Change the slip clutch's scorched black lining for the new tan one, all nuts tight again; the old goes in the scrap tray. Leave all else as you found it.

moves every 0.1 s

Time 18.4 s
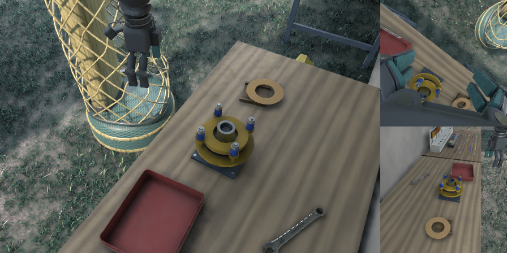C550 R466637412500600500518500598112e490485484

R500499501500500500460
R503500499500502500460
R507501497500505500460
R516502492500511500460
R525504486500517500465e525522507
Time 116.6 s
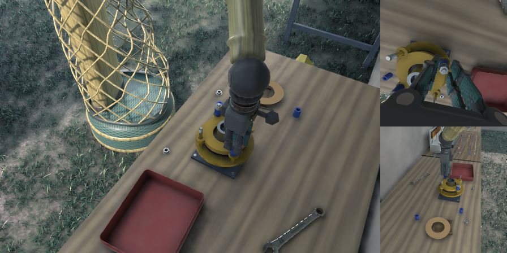C550 R527666374500600500436501423025e514537470

R499499501500556501500e513517513
R500499501500555501500
R500500500500554500500
R500501501499553500500e509514511
R499499500500553500500
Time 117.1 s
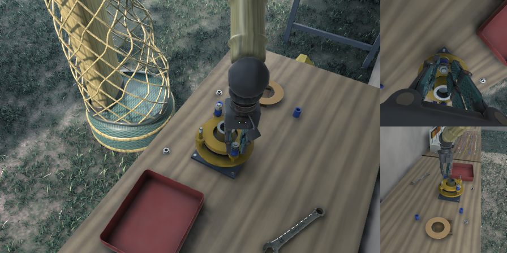C550 R527667374500600500400500503025e520546476

R500498500500553500500
R500499501500553501500
R500500501500553501500
R500500501500553500500e505512507
R499500501500553500500
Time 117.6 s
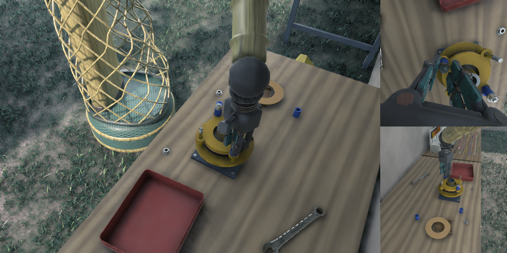C550 R527667374500600500457500590025e524554481

R499499500500553500500
R500499501500553501500e504511506
R500499501500554501500
R500500501500554500500
R499500501500553500500
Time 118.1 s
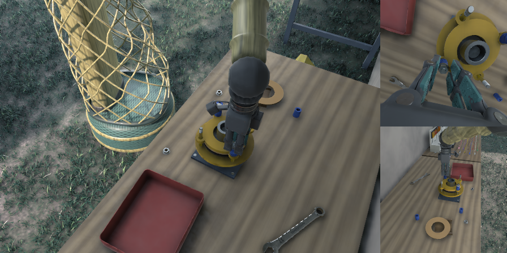C550 R527667374500600500552500585025e526560484

R500499500500552500500
R500500500500545501475
R500499501500525501500
R500499501499508500500
hold
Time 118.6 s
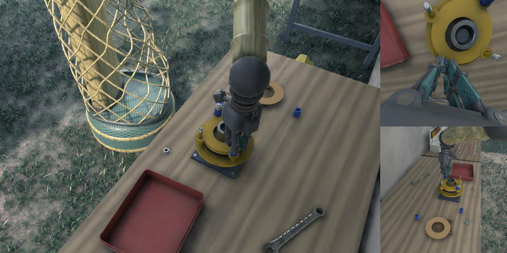C550 R527666374500600500588501548013e527564486

R500500501500493499500e498494496
R500500501501474500500
R500500501500457500500
R500500501500449500500
R500500501500447500500
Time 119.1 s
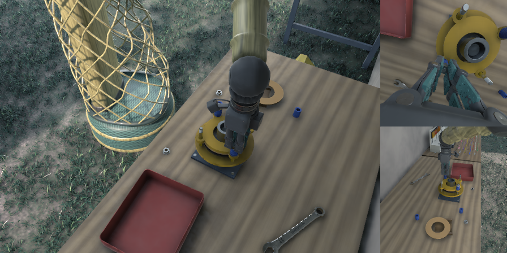C550 R527666374500600499542501591013e526560484

R500500501500447499500
R500500501501447499500
R500500501500447500500e496487494
R500500501500446500500
R500500501500446500500
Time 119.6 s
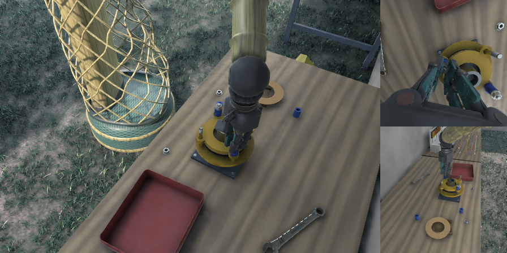C550 R527666374500600499446500584013e524554481

R500500501500447500500
R500500501501447500500e493486490
R500500501501446499500
R500500501501446499500
R500500501500447500500
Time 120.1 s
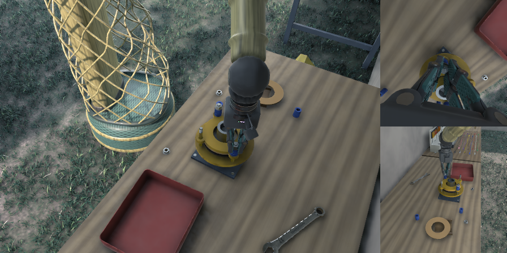C550 R527666374500600500401500511013e521547477

R500500501500447500500e490483488
R500499501501446499500
R500499501501445499500
R500499501501444500500
R500499501501444500500e485483484
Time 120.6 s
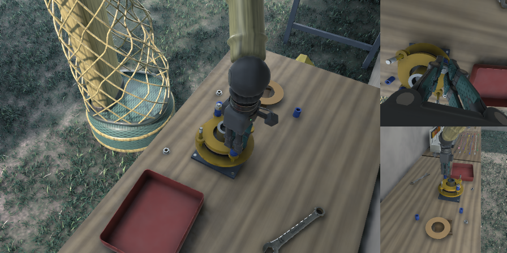C550 R527666374499600500446499416013e515539471

R500499501501444499500
R500499501501443499500
R500499501501441499500e480482480
R500499501501441499500
R500499501501441499500e476483478
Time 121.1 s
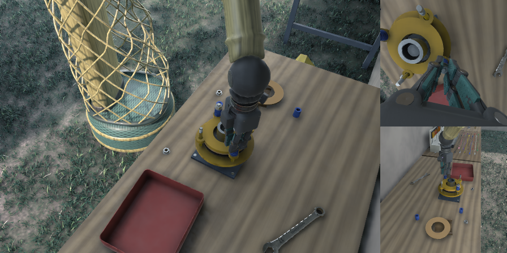C550 R527666374500600500548500413013e506529462

R500499501501441499500
R500499501501454499500
R500499501500478500500
hold
hold
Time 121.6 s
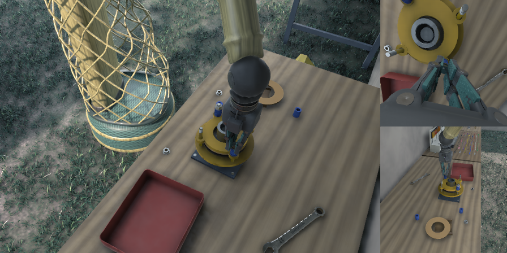C550 R527666374500600500586500449013e499525456

R500499501500500500512
hold
hold
hold
R500499501500505500500e498500497
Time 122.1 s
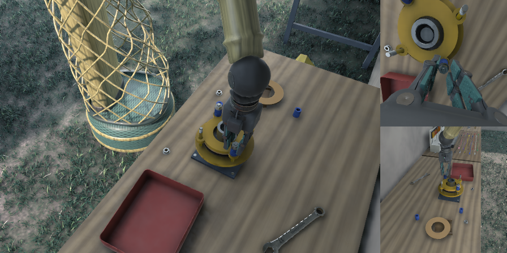C550 R527666374500600500586500449025e499525456

R500499501500525500500e507504506
R500500500500546500500
R500500501500556500500
R500499501500558500500
R499499501500559500500e519515519
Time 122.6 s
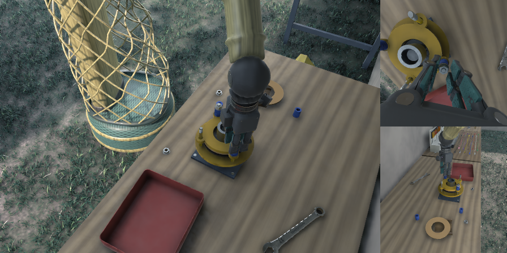C550 R527666374500600501514501401025e507531463

R499500501500559501500
R500500500500557501500
R501499500499556500500e515516515
R500499501499556500500
R499499501500556500500
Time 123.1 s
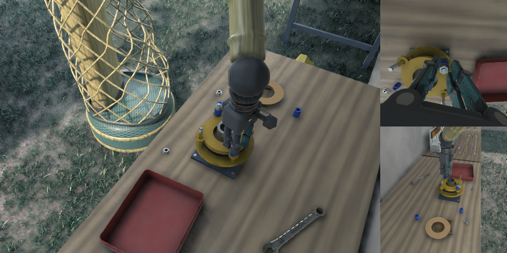C550 R527666374500600500427500432025e516540472

R499500501500555500500e510515511
R500500501500554501500
R500499500500553501500
R500500501500553500500
R500499501500553500500e506512508
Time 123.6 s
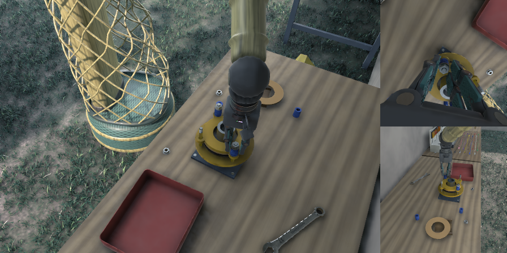C550 R527666374500600500406500534025e522549478

R499499501500553501500
R500499501500553500500
R500500500499553500500
R500500500500553501500e504511506
R500499501500553501500
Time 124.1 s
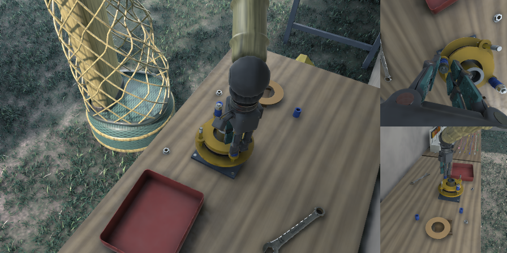C550 R527666374500600500477500597025e525556482

R499499501500554500500
R499500501500554500500
R500500501500553500500
R500499500500552500500
R500499500500552500500
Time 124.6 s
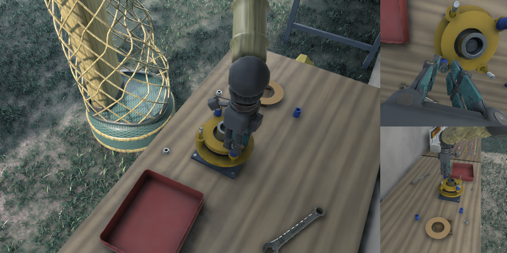C550 R527666374500600500568500573025e526561485

R499500501500544501475
R500499501500524500500
hold
R500500501
hold
